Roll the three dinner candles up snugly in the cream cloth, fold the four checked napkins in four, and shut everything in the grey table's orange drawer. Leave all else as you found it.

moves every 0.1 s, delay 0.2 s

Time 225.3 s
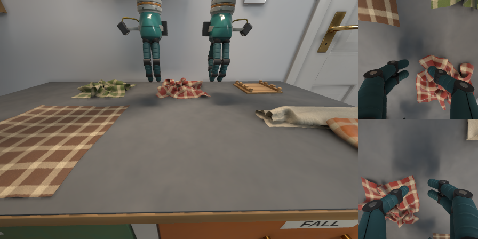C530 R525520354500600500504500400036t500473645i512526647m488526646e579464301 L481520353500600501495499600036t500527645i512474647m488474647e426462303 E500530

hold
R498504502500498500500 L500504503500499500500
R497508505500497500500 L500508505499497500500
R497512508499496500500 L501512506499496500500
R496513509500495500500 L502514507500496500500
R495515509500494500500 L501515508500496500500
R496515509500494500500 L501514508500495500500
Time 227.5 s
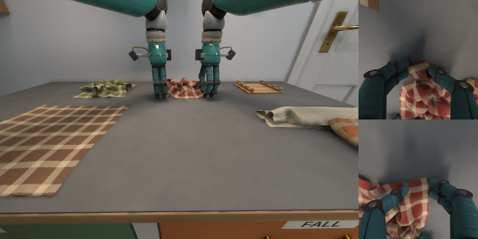C530 R522536362500600499519499402034t500474645i512526647m488525646e567472302 L483536360500600499483501599035t500526645i512475646m488474646e435470304 E500530

R500501502t500520492i500484495m500484495 L500501503t500480492i500517495m500517495
Rt500512496i500489497m500489497 L500499502t500489496i500511497
R499499502t500503501i500495500m500495500 L499499502t500498501i500504500m500504500
R499500502t500500502i500498501m500498501 L499500502t500502503i500500501m500501501
R499500502t500498503i500499501m500499501 L500500502t500504504i500498502m500500502
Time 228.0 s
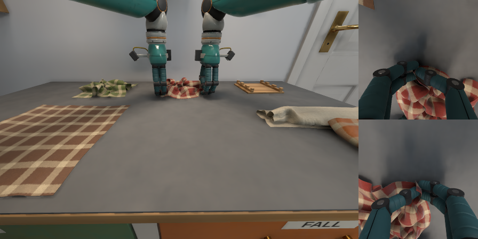C530 R522536363500600499519499402000t500495638i512508642m488509642e565472302 L483536361500600499483501599000t500504638i512493642m488491642e437470304 E500530

R500500502t500498503i500499501m500500501 L500500502t500504504m500499502
R500500503t500497502i500500501 L500500502t500503503i500498502
R499500503t500501500i500498500m500499500 L500500502t500500501i500501501m500501500
R499500502t500509496i500492497m500492497 L499500503t500491496i500508498m500508497
R499500502t500516492i500486494m500486494 Lt500482491i500515494m500515494
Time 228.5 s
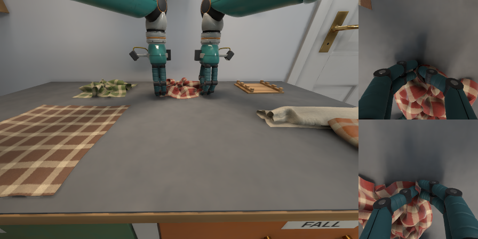C530 R522536365500600499519499402000t500492642i512508644m488509644e563472302 L483536363500600499483501598002t500509643i512490645m488490645e438470304 E500530

R500500502t500516492 L500500502t500483491i500515494m500515494
R500500502i500487494m500486494 L500500502t500484491i500513494
R500500502t500515492 Lt500484491m500516493
L500500501i500507496
Ri500487494m500485494
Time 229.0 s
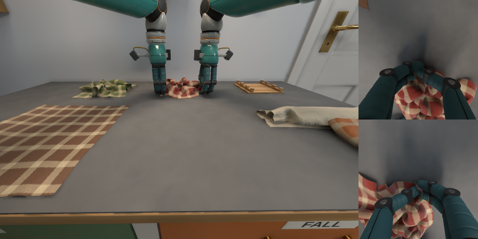C530 R521536365500600499519499402000t500495642i512505644m488508644e561472302 L482536364500600499483501599000t500503642i512501642m488493645e439470304 E500530

Rt500516491 Lm500517493
hold
Rm500485493 Lt500484491
Li500508496m500517492
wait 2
R500498500 L500498500
R500494499 L500495499
R499491498 L500492499
R500490497 L499489498
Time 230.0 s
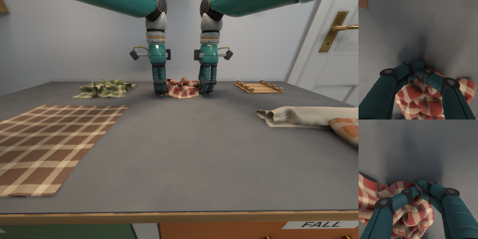C530 R521536366500600499519499402000t500495642i512505644m488507645e561472302 L482536364500600499483501599000t500503642i512501642m488493645e439470304 E500530

R501487495 L499487495
R502484493500501500500e512489500 L499484493500501500500
R503479490500503500500 L498480490500503500500
R504476486500504500500 L497477487500504500500
R506474482500505500500 L497474484499505500500
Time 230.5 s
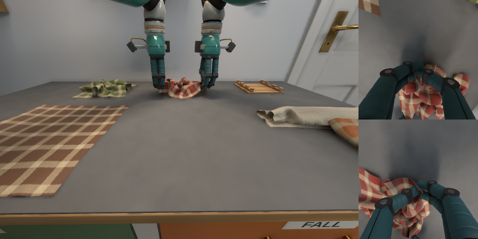C530 R522530363500600499519499402000t500495642i512505644m488507645e565468302 L482530362500600499483500599000t500503642i512501642m488493645e435467304 E500530

R507473481500506500500 L497472483499505500500
R507473481500506500500 L496473483500505500500
R507473481500506500500 L496473483500505500500
R507475482500506500500 L496475483500505500500
R507478484500505500500 L496478485500505500500
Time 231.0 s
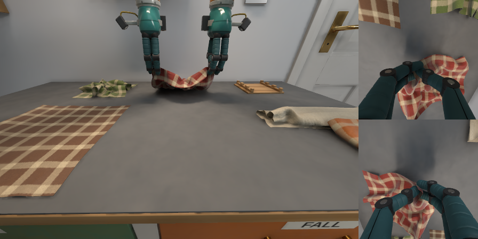C530 R525516354500600500509500400000t500495642i512505644m488507645e578462300 L480516354500600500492500600000t500503642i512501642m488493645e426460303 E500530

R505482487499504500500 L498482488500504500500
R503486490499503500500e508490496 L499486491499503500500
R502493495 L499493496
L499498499
hold
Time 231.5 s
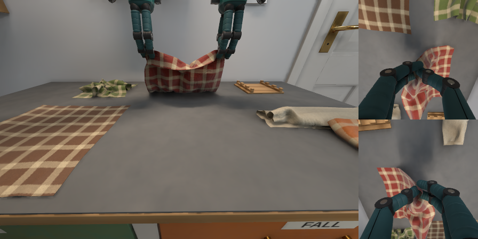C530 R528505346500600500500500400000t500495642i512505644m488507645e585456298 L478504346500600500500500600000t500503642i512501642m488493645e420454301 E500530

hold
hold
hold
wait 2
R501492494 L498492494
R503484488 L496484488
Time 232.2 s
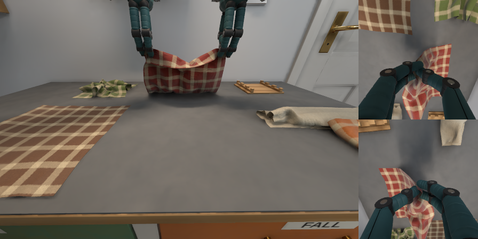C530 R528504346500600500500500400000t500495642i512505644m488507645e585456298 L478504346500600499500501600000t500503642i512501642m488493645e419454301 E500530

R505477483 L495477484
R505476480 L495475482
R505475480 L495474480500500500500
R503476480 L496477480
R502478480e508482493 L497479480
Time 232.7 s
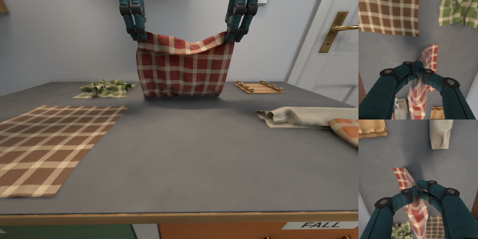C530 R530494338500600500500500400000t500495642i512505644m488507645e590452295 L476494339500600500501500600000t500503642i512501642m488493645e415450299 E500530

R501480480e509478491 L498479480e492483493
R501480480e508482492 L498480480e492476490
R501480479e508486492 L499480480
R500482480e507484492 L499483480
R500485480e507483491 L499485480e496495498
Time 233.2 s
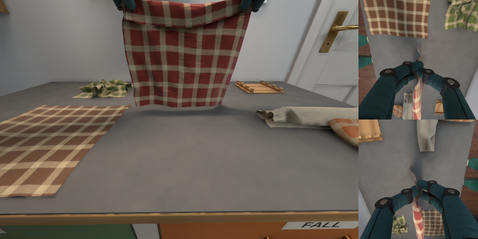C530 R531482327500600500500500400000t500495642i512505644m488507645e595443291 L474482328500600500500500600000t500503642i512501642m488493645e410441295 E500530

R500488480e506487491 L499487480e494493496
R500492480 L498492480
R500495481 L499495481
R500496482 L500497481
R500499481 L500499481
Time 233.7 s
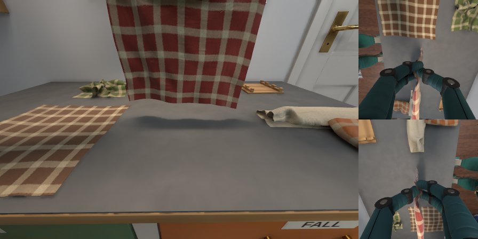C530 R531475316500600500500500400000t500495642i512505644m488507645e598436287 L474475317500600500500500600000t500503642i512501642m488493645e406436292 E500530

R500499480 L500499481
R500499480 L500498481
R500499481 L499499481
R500499482 L500499481
R499499483 L500499483
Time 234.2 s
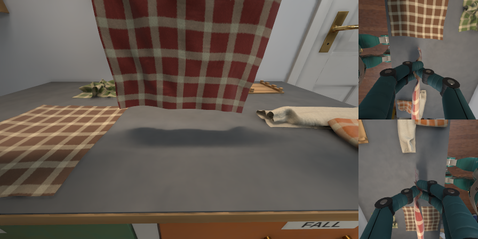C530 R531474305500600500500500400000t500495642i512505644m488507645e601435284 L474474306500600500500500600000t500503642i512501642m488493645e403434290 E500530

R500499485e504495495 L500500485
R500500487e504495495 L500500486
R500500488 L501499489
R500500491 L501499492
L500500495
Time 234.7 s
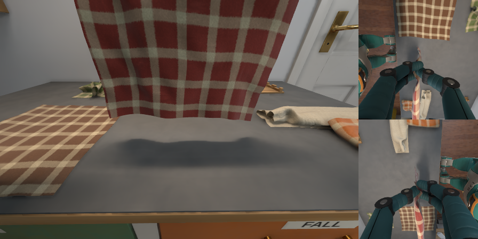C530 R531474298500600500500500400000t500495642i512505644m488507645e603433282 L473474298500600500500500600000t500503642i512501642m488493645e401433289 E500530

hold
hold
hold
R500504502 L500507503
R499508505 L500515506
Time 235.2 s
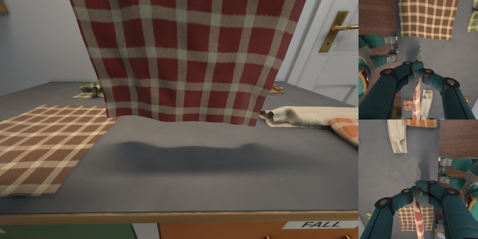C530 R531474295500600500500500400000t500495642i512505644m488507645e604432282 L473474296500600499500501600000t500503642i512501642m488493645e401432288 E500530

R499512508 L500521509
R500514510 L500523510
R500514511 L500522511
R500512513 L500518512e499507502
R500510515 L500514514
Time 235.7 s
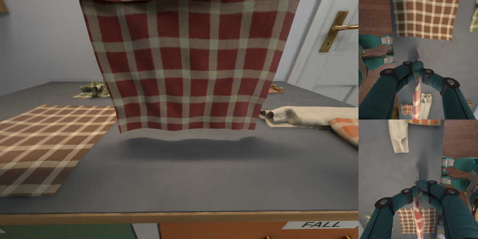C530 R531479298500600499500499400000t500495642i512505644m488507645e603435283 L474482299500600499500501600000t500503642i512501642m488493645e401437290 E500530

R501508517501500500500 L500510517
R501508519 L500508520
R500507521 L500507522501500500500
R500507523e495503505 L500507522
R500508523 L500507522
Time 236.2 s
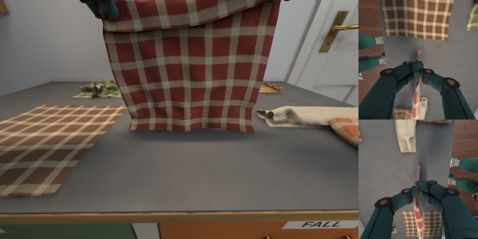C530 R531484308500600500500500400000t500495642i512505644m488507645e602439285 L474490309500600499500501600000t500503642i512501642m488493645e401441292 E500530

R500509522 L500508522
R500511521 L500511522
R500511522 L500512522
R500513522 L500513522
R500514521 L499514521
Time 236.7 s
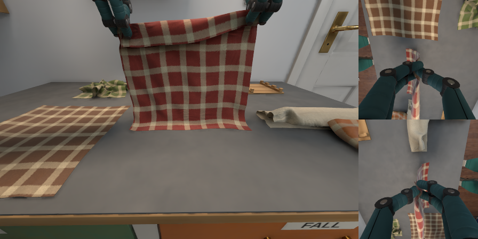C530 R531490320500600500500500400000t500495642i512505644m488507645e599442288 L474495321500600500500500600000t500503642i512501642m488493645e404445294 E500530

R500515519 L499514519
R500515518 L500515518
R501516518 L500516518500500500500
R500518518e495507504 L500518518
R500519517e493506505 L500519517
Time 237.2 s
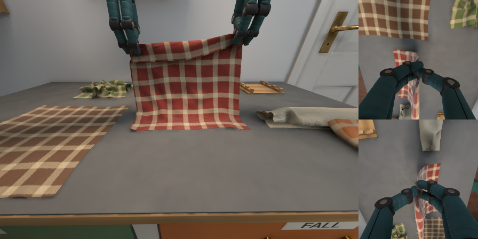C530 R531498331500600500500500400000t500495642i512505644m488507645e596447292 L474503332500600500500500600000t500503642i512501642m488493645e408449296 E500530

R500518513 L500519513
R500518508 L500518508
R500519503 L500518503
R500518499 L500518500
R500516498 L500517498
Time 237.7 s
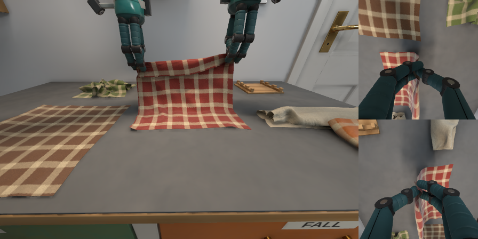C530 R531508338500600500500500400000t500495642i512505644m488507645e593451294 L474513338500600499501501600000t500503642i512501642m488493645e411455298 E500530

R500513498 L500513497
R500507498 L500507498
hold
L500500500
R500500500
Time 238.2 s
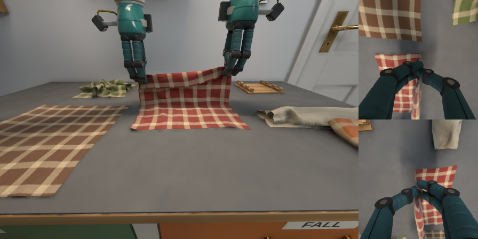C530 R531514337500600500500500400000t500495642i512505644m488507645e594455294 L474519338500600500501500600000t500503642i512501642m488493645e410458299 E500530

hold
R500502496498500500500 L500501497498500500500
R501504490496500500500 L501502492496500500500
R501505485495499500500 L501503488495499500500
R501506482494499500500 L501503484494499500500
R501507481493499500500 L501504483493499500500
R501508480493499500500 L501505483493499500500
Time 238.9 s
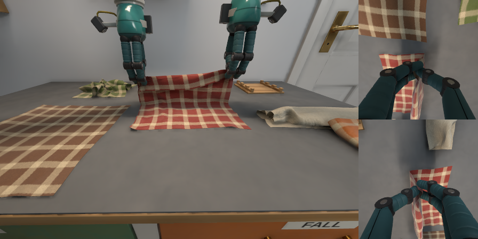C530 R531516333500600495500495400000t500495642i512505644m488507645e594456294 L474520335500600495500505600000t500503642i512501642m488493645e410459299 E500530

R502511480493499500500e504503498 L501507483493499500500
R502513480493499500500 L501508481493499500500
R501515481493499500500i500487494 L501510480493499500500
R501517480493499500500 L501512480493499499500
R501517484494499500500 L501512483495499499500
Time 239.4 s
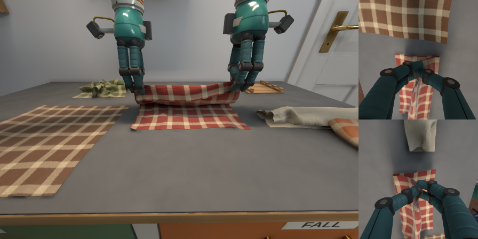C530 R532521322500599483502483401000t500495642i512505644m488507645e597459293 L475523325500598482498518598000t500503642i512501642m488493645e409462298 E500530

R501515488496499500500 L501511488496499500500
R500513493 L500511493
R500511498499500500500 L500509497
R500509500 L500507500
R501507501 L500506500
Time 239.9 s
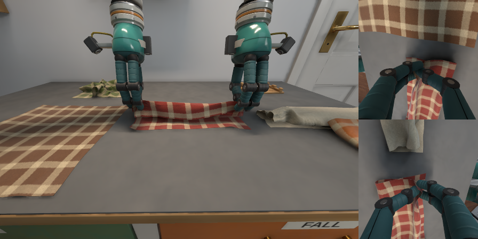C530 R532529314501597474504474403000t500495642i512505644m488507645e598464292 L475529317500597474496526596000t500503642i512501642m488493645e408466298 E500530

R501504500 L500504500
hold
R500500500
hold
hold
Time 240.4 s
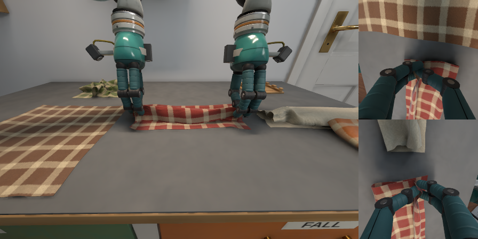C530 R533533314500596474504474404000t500495642i512505644m488507645e597466292 L475532316501597474497526596000t500503642i512501642m488493645e408467298 E500530

R500501501503500500500 L500501502502500500500
R500502502506500500500 L500503504505500500500e498495499
R500503503507500500500 L500504505508499500500
R499504503508499500500 L500505506509499500500
R499505503508499500500 L499505505508499500500
R500503502508500501500 L499504504507500500500
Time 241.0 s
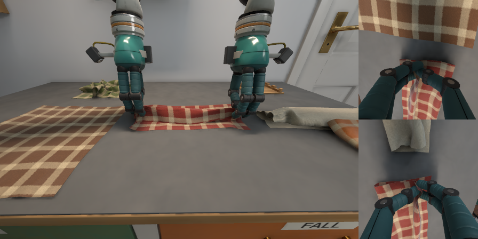C530 R533534315501598482504482402000t500495642i512505644m488507645e599465291 L475534318501598482496518598000t500503642i512501642m488493645e407466297 E500530

R500503501507500501500 L500504503507500501500t500484490
R500503501506499501500 L500504502506500501500
R500503501505499500500 L500503503505499500500
R500502501504500500500 L499502502504499500500
R500501500503500500500 L499501501503500500500
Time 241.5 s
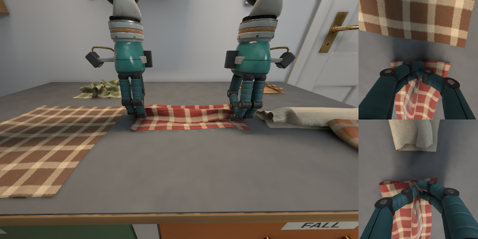C530 R532536317499600495506495400000t500495642i512505644m488507645e601466290 L475536320500600495495505600000t500503642i512501642m488493645e406466297 E500530

hold
L500501500
hold
hold
R500500498t500514492i500489494m500487494 L500500497t500486492i500506497m500516493
R500500496t500505498i500497498m500495498e501496500 L500501495t500496498i500498501m500507497
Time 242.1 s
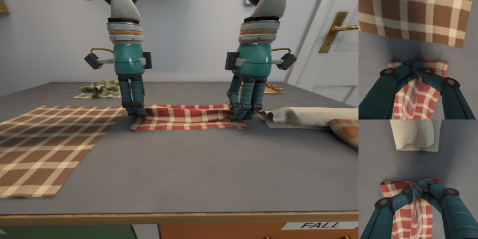C530 R532536317500600499506499400000t500495642i512505644m488507645e602466289 L475536321500600498495502600000t500503642i512501642m488493645e405466296 E500530

R500500496t500492502i500508501m500506501 L500501495t500511502i500486504m500494500
R500500497t500489503i500510502m500508502 L500500496t500511503i500487504m500494501
Rt500485503i500514502m500512502 L501500497t500520504i500482504m500486502
R501500499t500491502i500508501m500507501 L501500497t500509503i500492502m500493502
R501501498t500493502i500506501m500505501 L500501497t500514502i500490501m500487501
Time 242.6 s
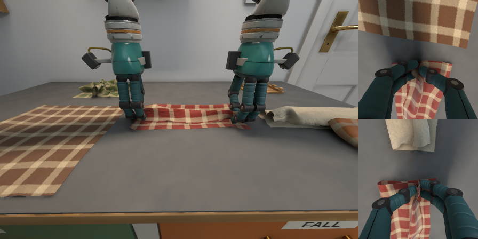C530 R532536315500600499506499400008t500487644i512512645m488513646e602464289 L475536319500600498495502600005t500512644i512490646m488489646e404466296 E500530

R500501498t500493501i500504500m500504500 L500501498t500509501i500495500m500491500
Rt500493501 L500502498t500514500i500492500m500487500
R500501499t500492501i500503500m500504500 L500502497t500510500i500496500m500492500
R500501498 L500502497t500512500i500494500m500490500
Rt500493500i500503500m500503500 L500501498t500511500i500493500m500490500
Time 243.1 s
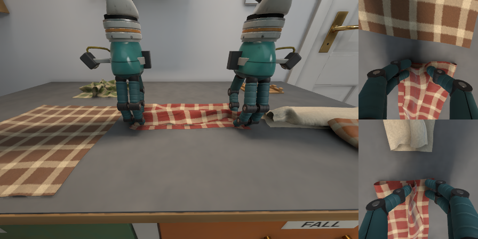C530 R532536315500600499506499400025t500479645i512520646m488520647e603464289 L475536318500600499495501600030t500525645i512479647m488475646e404466296 E500530

R500502499t500494500 L500501498t500509500i500493500m500491500
R500502499 L500501497t500508500i500493500m500491500
R500501499t500497501 L500501497t500504500i500501500m500496500
Rt500501500i500498500m500498500 L500501498t500495500i500506499m500504500
Rt500506499i500495499m500495499 Lt500485498i500511498m500512499
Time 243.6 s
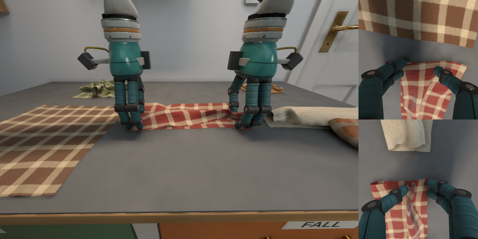C530 R532536314500600499506499400034t500472645i512524646m488523647e603464289 L475536316500600498495502600056t500539645i512470647m488463646e404466296 E500530

Rt500511497i500492498m500492498 Lt500477495i500516496m500518497
Ri500493498m500493498 Lt500480495i500514496m500517497
Rt500505499i500496499 Lt500490499i500509499m500510499
Rt500500501i500499500m500499500 Lt500499502
Rt500493503i500508502m500508502 Lt500503503i500501502m500501502
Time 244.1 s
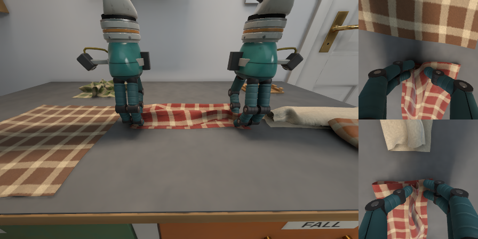C530 R532536313500600499506499400018t500482643i512517645m488516645e603464289 L475536315500600498495502600017t500517641i512487643m488480644e404466296 E500530

hold
Rt500494502 Lt500502501m500500501
Rt500495501 Lt500502501i500500501
Rt500495501 Lt500502501i500499501m500499501
Rt500495501 Lt500502501m500498501
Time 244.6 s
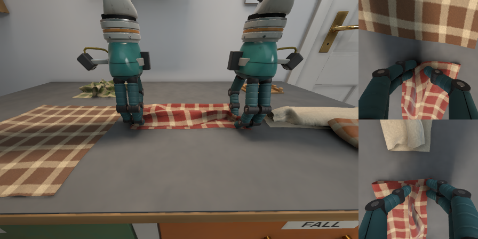C530 R532536313500600499506499400028t500478645i512523646m488522646e603464289 L475536315500600498495502600017t500519644i512488645m488482645e404466296 E500530

hold
Rt500496501
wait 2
R501498500 L500499500i500498501
R501493500 L500496500t500502501i500494501m500497501
R500489500t500499501 L500493500i500491501m500497501
R499486500t500502500 L500491500
R500486500 L500491500i500495500m500498500
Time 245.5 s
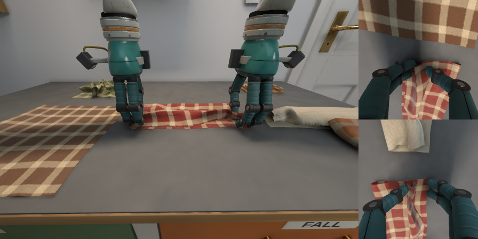C530 R533534313500600499506499400034t500472646i512524646m488523647e603463289 L475535315500600498495502600021t500522645i512486646m488481646e404466296 E500530

R500488500t500503499i500499500m500499500 L500491500m500499500
R493491502t500504499i500498500m500498500 L501491501
R483494504t500502500i500499500m500499500 L503492501
R472495507t500503500i500498500m500498500 L505493502
R463496509t500501500i500499500m500499500 L506494503
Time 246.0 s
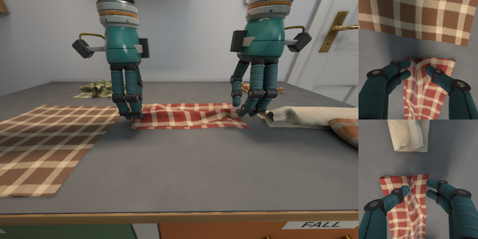C530 R531528314500600499506499400031t500475645i512523646m488523647e603461289 L475530315500600498495502600027t500523646i512478647m488478647e403463296 E500530

R462497509m500501500 L506495503
R467499507m500501500e470499513 L505496503
R478501504 L503499502
R487504502 L502502500
R493507500 L501505500
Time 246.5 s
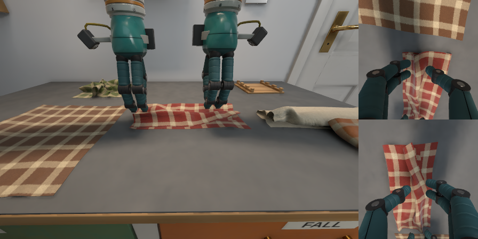C530 R514526318500600498506498400028t500477645i512522646m488522647e587461297 L478527317500600498495502600027t500523646i512478647m488478647e406462297 E500530

R495508500 L500505500
R497505500 L500504500
R499502500
hold
hold
